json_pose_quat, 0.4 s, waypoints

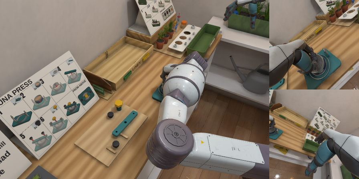R 588 -338 1226, 0 0 -100, 100 0 0, 119, tips 21 -14 152, 30 130 154, 6 130 155. L 720 53 969, 2 -2 -100, -100 8 -3, 9, tips 21 -43 153, 34 -73 154, 8 -72 154. Camera 316 822 1756, 47 -54 -70, -76 -65 0
{"right": {"position": [0.588, -0.338, 1.226], "rotation": [0.000, -0.707, -0.707, 0.000], "gripper": 0.119, "thumb": [0.021, -0.014, 0.152], "index": [0.030, 0.130, 0.154], "middle": [0.006, 0.130, 0.155]}, "left": {"position": [0.720, 0.053, 0.969], "rotation": [0.001, -0.679, 0.734, -0.017], "gripper": 0.009, "thumb": [0.021, -0.043, 0.153], "index": [0.034, -0.073, 0.154], "middle": [0.008, -0.072, 0.154]}}

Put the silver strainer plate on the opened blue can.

{"right": {"position": [0.587, -0.337, 1.226], "thumb": [0.021, -0.013, 0.152]}, "left": {"position": [0.723, 0.073, 1.025], "rotation": [0.005, -0.685, 0.728, -0.013], "gripper": 0.017, "thumb": [0.021, -0.037, 0.153], "index": [0.034, -0.078, 0.154], "middle": [0.008, -0.078, 0.154]}}
